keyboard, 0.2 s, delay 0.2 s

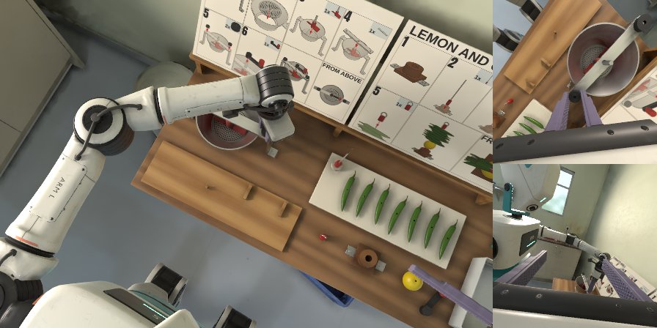R 204 650 -66, -81 7 59, 57 -16 81, 128. L 53 991 306, 0 100 0, -39 0 92, 26. Base. Camera 1915, 0 97 22, 100 0 0

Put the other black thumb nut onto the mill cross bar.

L> z15
